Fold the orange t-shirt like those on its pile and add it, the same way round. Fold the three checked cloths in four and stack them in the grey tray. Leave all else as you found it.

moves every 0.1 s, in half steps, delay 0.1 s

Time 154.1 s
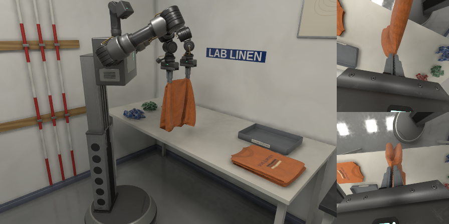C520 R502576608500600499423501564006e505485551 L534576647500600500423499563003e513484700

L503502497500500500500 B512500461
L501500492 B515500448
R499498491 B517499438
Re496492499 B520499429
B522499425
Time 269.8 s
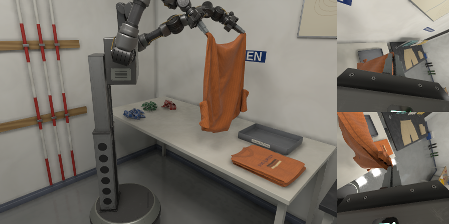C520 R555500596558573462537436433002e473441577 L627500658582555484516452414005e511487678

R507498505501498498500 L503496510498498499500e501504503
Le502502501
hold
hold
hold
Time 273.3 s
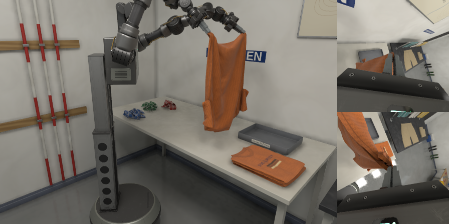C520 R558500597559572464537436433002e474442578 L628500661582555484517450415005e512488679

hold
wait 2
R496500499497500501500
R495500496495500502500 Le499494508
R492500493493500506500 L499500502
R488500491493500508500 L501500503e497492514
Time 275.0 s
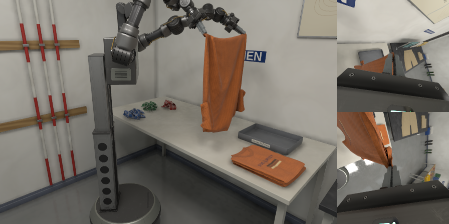C520 R551501592545574451550433445002e472443585 L629501662582555484517450415005e512488681

hold
hold
hold
R499498502
hold
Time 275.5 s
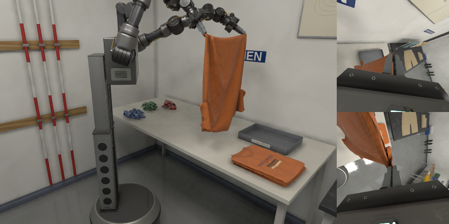C520 R551501591545574450550433445002e472443586 L629501662582555484517450415005e512488681

hold
hold
hold
hold
hold
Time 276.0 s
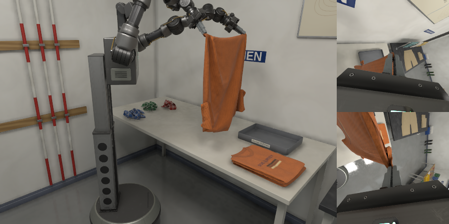C520 R551501591545574450550433445002e472443586 L629502662582555484517450415005e512488681

hold
hold
hold
hold
hold
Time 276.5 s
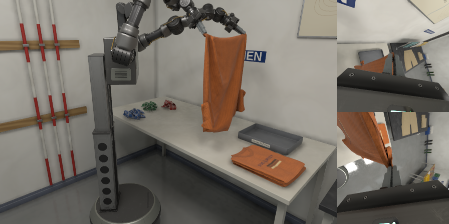C520 R551501591545574450550433445002e472443586 L629502662582555484517450415005e512488681

hold
hold
hold
hold
hold
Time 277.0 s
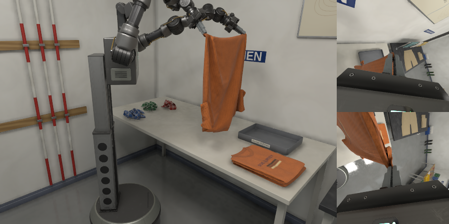C520 R551501591545574450550433445002e472443586 L629501662582555484517450415005e512488681

hold
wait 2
R497506501503500499500 L497506501
R497514503504500499500 L497514503
R495530507508498501500 L495528507502498501500
R494542511510498502500 L494540511
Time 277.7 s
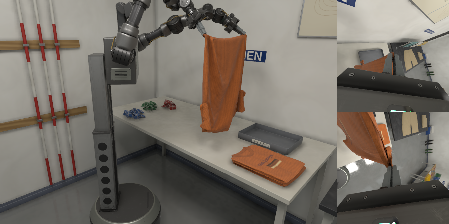C520 R551504592545575452550434443002e473443584 L629504662582555484517451415005e512486685

R490554516514498503500 L490552516503496503500
R484556520516500504500 L485556522503496503500
R476554530517500506500 L478554530503496503500
R470548536516500508500 L470548536504496501500
R463542542516498508500 L463542542504498501500
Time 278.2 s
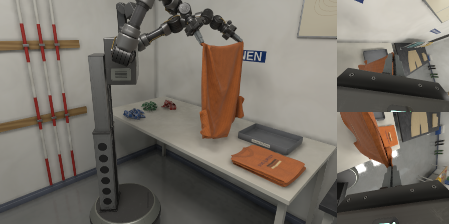C520 R548515596543581461552442437002e478444578 L626516667581557488521453414005e512485697

R459540547516498510500e509504488 L459540547504498501500
R457540548516498510500 L458538551504496501500
R459540547513498511500 L459540547504496501500
R460542545513498511500 L462542546504496501500e482494560
R463542544510500514500 L463544544503496503500
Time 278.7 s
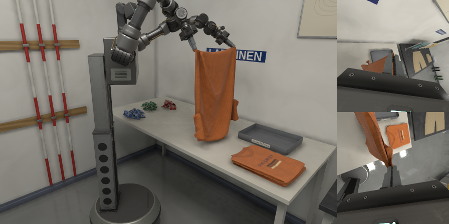C520 R538526609537589473557455431002e482445575 L616526679581558493523456413005e508484719

R465542543508500514500 L465542545503496503500
R463542542506500513500 L465544545503496503500
R463544544506498513500 L465544545506498502500
R462542546505498515500 L463544544506498502500
R463542544505498515500 L463542544504496501500
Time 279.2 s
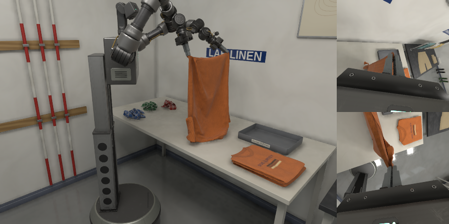C520 R530535618528593477561464429002e486448578 L608536689580559496526459413005e505484728

R463542542506500513500 L463542542
R461544541505500515500 L463544542503496503500
R463544542503500516500 L464544540
R463544542503500516500e521524531 L463544542
R463544542503500516500 L463544542502498501500
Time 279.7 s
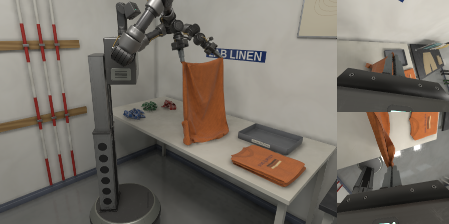C520 R521547629516597481565475428002e494454585 L599547699579561500529462412005e501488741

R461544541503500516500 L463544544e480512537
R461544541501500515500 L463544542502498501500e481512535
R463546538501502515500 L464544540501496503500e480516537
R465544538501502515500 L465544536e482522536
R468540535501500515500 L468540535501498503500
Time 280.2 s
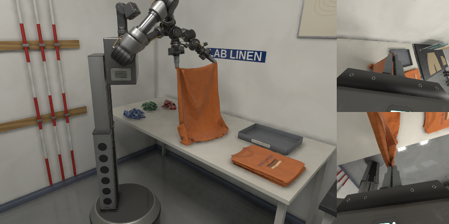C520 R514556638505598482567483428002e498460592 L591556709579562502531463413005e497491749

R472534530502500513500 L474534531502498501495
R479524522503500510500 L479524522
R485516512 L484516513
R494506504501500503500
hold
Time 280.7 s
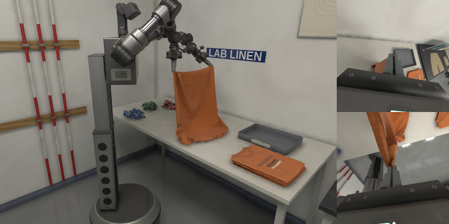C520 R508563644497598483568489428002e502467597 L586563715578562503532464413004e493495756

L501500498
hold
hold
hold
R498500499
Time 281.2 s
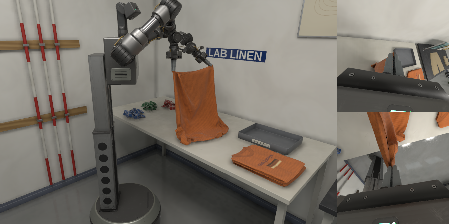C520 R509563644497598483568490428002e502467597 L586563714578562503532464413004e494495756

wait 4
R501500498
hold
hold
R499498497 L499498497
hold
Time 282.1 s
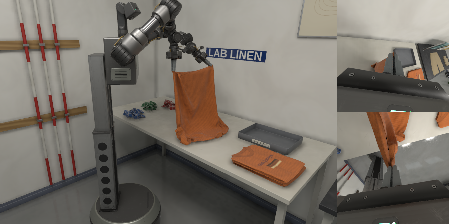C520 R509563644497598483568490428002e502467597 L586563714578562503532464413004e494495756

hold
L500500500
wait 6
R499500497 L501500496502500501500 B500500501
L502500494 B500500503
R499500496500502500500 L503500492 B500500505
R499500496 L502498494500502500500 B500500507
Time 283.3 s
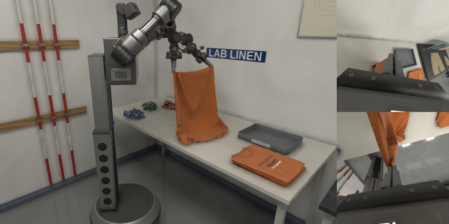C520 R508563644497598483568489428002e502467597 L586563714578562504532464412004e494495755

R500500494500502500500 L505498491 B500500509
R500500494500502500500 L507498488 B500500511
R502498490 L509500482500502500500 B500500512
R503498486500504500500 L511500476500504500500 B500500513
R502500482500506500500 L515500471500506500500 B500500515
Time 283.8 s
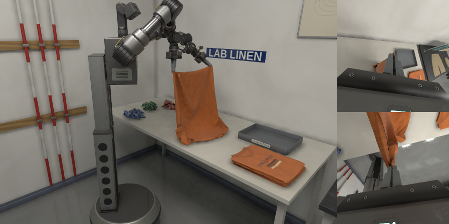C520 R508563645497598483569489429002e504467599 L585563717578562505534464413004e491495756

R502500482500506500500 L517498466500506500500 B500500517
R503500480499506502500 L519498465500506500500 B500500518
R503498480499506502500 L521498461500506500500 B500500519
R503500475500508500500 L522500457500506500500e523496472 B500500520
R503500474500508500500 L524500453501508498500e526496469 B500500521
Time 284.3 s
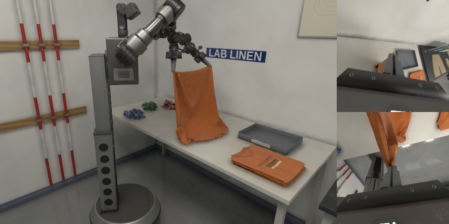C520 R508563647497598483570490430002e508466600 L584563720578563506535464413004e488496756

R504500472500508500500 L525498449501508498500 B500500522
R505498470500508500500 L526498448500508500500 B500500523
R505498470500508500500 L529498445500508500500 B500500524
R505500470500510500500 L529500445500510500500 B500500524
R505500468499510502500 L532500441500510500500 B500500525
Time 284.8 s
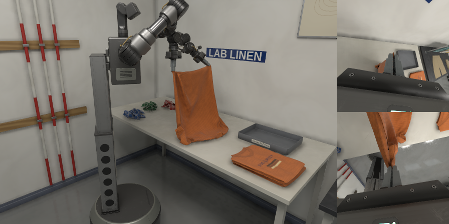C520 R508563647498598483571489430002e513466601 L583563721578562507536464414004e485495754

R506500466500510500500 L533498440500510500500 B500500526
R506500466500510500500 L533498440500510500500e532500460 B500500526
R504500465500510500500 L532500437500510500500e530500460 B500500526
R505500463500512500500 L532500435501512498500e532504460 B500500526
R505498463500512500500 L535500434501512498500e532506460 B500500526
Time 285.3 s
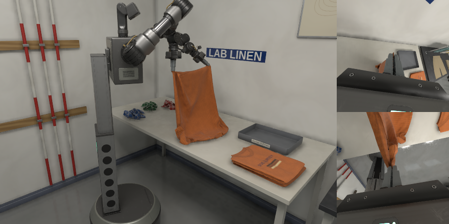C520 R508563648498599483572490431002e520466603 L582563722578563507537464414004e480497750

R507498464500512500500 L536498437500510500500 B500500526
R507500464499510502500e508494467 L536498437500510500500 B500500526
R507500464499510502500e508496467 L534498436500510500500 B500500526
R507498464500510500500 L532500435500512500500 B500500524
R506498466500510500500 L534498436500512500500 B500500524
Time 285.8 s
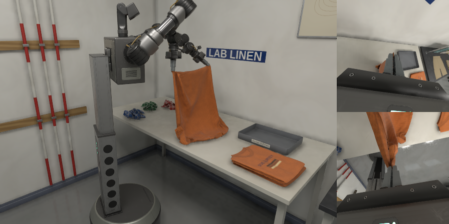C520 R508563648497598483572490431002e524465604 L582563723578562508537464414004e478498747

R507500464500510500500 L533500438500510500500 B500500523
R506500466500510500500 L533498440501510498500 B500500522
R505500468500510500500 L530500441501510498500 B500500521
R505498470500510500500 L530500443500510500500 B500500521
R504498472500510500500 L528500446498508499500e525502460 B500500519
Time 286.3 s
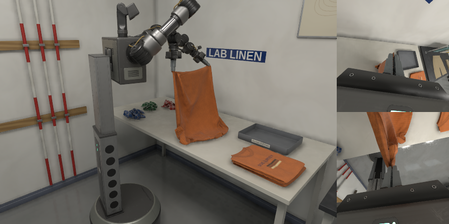C520 R508563648498599483571490431002e529465605 L583563722578562507536465414004e475500743

R504498472500510500500 L527498450498508499500e525502462 B500500518
R504500472499508502500 L526498452501508498500 B500500517
R504500472497508501500 L525498454500508500500 B500500516
R504500476498506499500 L523500455500508500500 B500500514
R504500478500506500500 L521498461500506500500 B500500512
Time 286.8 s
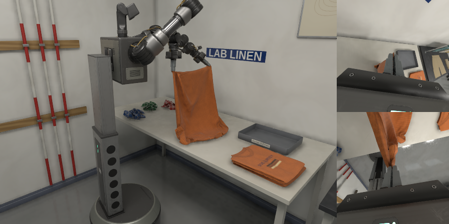C520 R508563647497598483570490430002e533465606 L583563720578562506535464414004e474502738

R503500480500506500500 L518500464501506498500 B500500510
R501500481500506500500 L516498468500504500500 B500500509
R502498484500506500500 L515500469500504500500 B500500507
R501500485 L513498475500504500500 B500500505
R502500490 L509500480 B500500503
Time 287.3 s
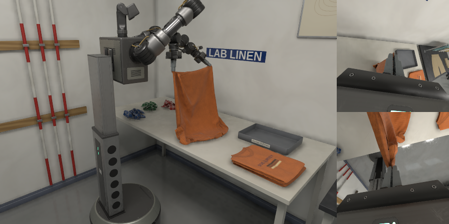C520 R508563646498598483569489429002e535466606 L585563718578562505535464413004e474503735

R501500492500502500500 L507498486500502500500
R500498494 L506500489500502500500
R500498494500502500500 L505498493
L503500492
R499500497
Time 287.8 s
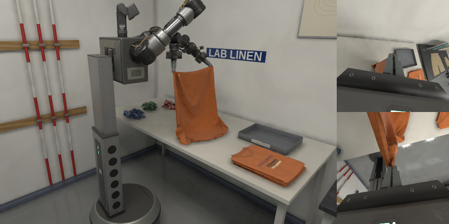C520 R509563644497599483569490428002e536466604 L586563715578562504533464413004e475504732

hold
hold
hold
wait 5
R497504503 L497504503
R491510507 L493508508502498501500
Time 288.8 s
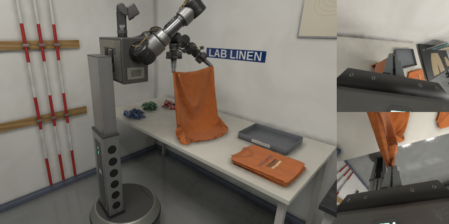C520 R509563644497599483568490428002e536466604 L586563715578562504533464413004e475504732

R483520517 L483520517503496503500
R475528527501500503500 L478528526503496503500
R468536535503502503500 L471538534505494504500
R464542540503502503500 L467544539505494504500
R464546540 L463548538506492507500
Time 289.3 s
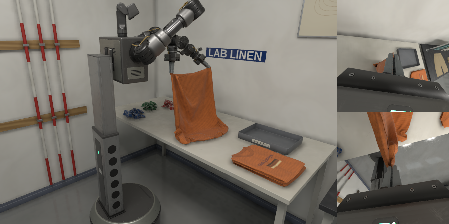C520 R505568648496599483568491428002e537469612 L583568719577563507536466413004e473505736

R462548539503502503500 L462548539506492507500
R462548539 L463548538506492507500
R463550538505502504500e488534562 L465548538506492507500
R463550538e486534561 L465550538506494507500
R462548539506500502500 L464550540507494505500
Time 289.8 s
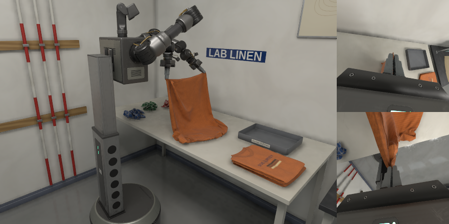C520 R495581659494599486567493426002e535479631 L573581729573567515543473414004e471509742

R462548539508500503500 L462550539507494505500
R464550540511502504500 L463550538505492504500e491514518
R465552538514502503500 L465550538504492506500
R465552536514502503500 L465552538505494504500
R463552538512500502500 L465552538505494504500
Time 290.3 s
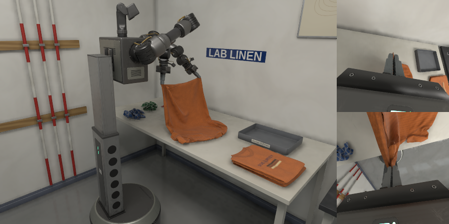C520 R488591667492599492567499426002e534487641 L566591737570568521548478415004e469512746

R463550538512500502500 L463552538505494504500
R462550539512500502500 L462552539504494506500e484536526
R465552538514502503500 L463552538505494504500e480546531
R465552536514502503500 L465552538505494504500e481542527
R465552536514500503500 L467552537505494504500e484534520
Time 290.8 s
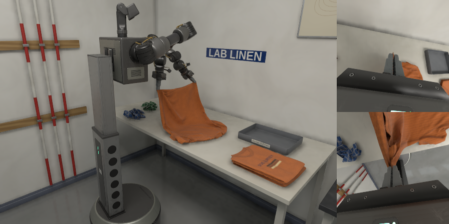C520 R479604676490600501566507426002e531499651 L557604746566570527552483417003e465520753

R465552536513500500500 L467552537505494504500e485534518
R464552536513500498500 L465552536503494503500e480544527
R465552536515500499500 L465554538503494503500e478546526
R464552536515500499500 L465554538502494505500
R465552536515500499500e477570528 L467552537504494506500
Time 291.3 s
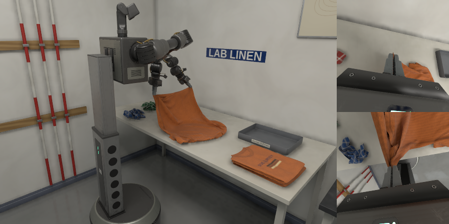C520 R471616685490599512566515427002e525512660 L550616755563571532557487419003e461530758

R466554534516500497500e486592520 L468552535504494506500
R469552533516500497500e491600514 L467554533505494504500e479544516
R469552533513500498500e488602509 L466554534505494504500e475550516
R468554535513498498500e484602503 L466556534503494503500
R466554534513498498500e484606496 L468554535503496503500
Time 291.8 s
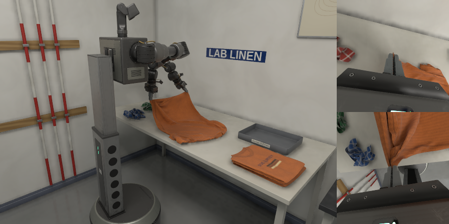C520 R463630695492597524567523429002e521536665 L541630765558572538561493421003e456541762

R467556533513500498500e483602494 L469556533502496505500
R470556529511500498500e480598491 L472556530502496505500e483542505
R472558530511500498500e477592487 L472556530503496503500e478550507
R472558530511498500500e476592483 L472558530503496503500e476550502
R471558532511498500500e476586478 L469558531503496503500
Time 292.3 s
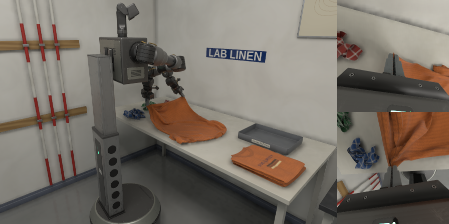C520 R457642702493595532568528432002e517555663 L535642772554574541564496423003e453549763

R472558530509498499500e475584476 L472558530503496503500
R473560528509500499500e471582474 L473560528503496503500
R473560526511500500500e471580470 L475558527503496503500e483552494
R475560527511498500500e472570471 L473560526e479554492
R475560527509498499500e471568468 L473560528501496503500
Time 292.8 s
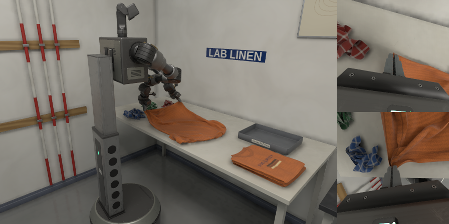C520 R450657709494592538568532434002e510574658 L529656779551574544566499425003e449559762

R475560527507498498500e466568466 L475562527
R477560523506500500500e463560472 L477560523
R482556521506500500500e468546478 L480556520e485548484
R485548518506498500500e471536481 L483548517e482548485
R486536514e477530481 L486536514
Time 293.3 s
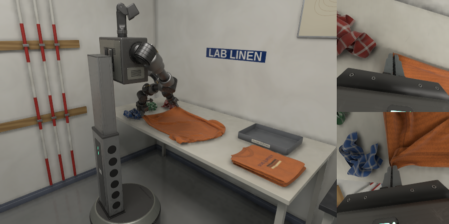C520 R444672715494590543569535437002e500590651 L523672785549575545567500426003e445573758

R490522509504500501500e485522484 L490522509
R496510505 L495510502
R500504500502500501500
L500500500
hold
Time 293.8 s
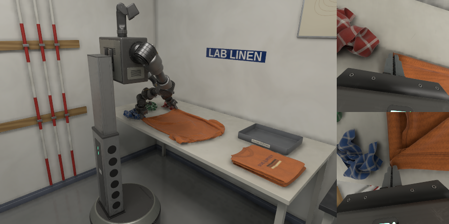C520 R443676717494589545569536438002e498593650 L521676787550574545567500426003e444576757

hold
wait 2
L500500500
hold
hold
R500502500 L501502503
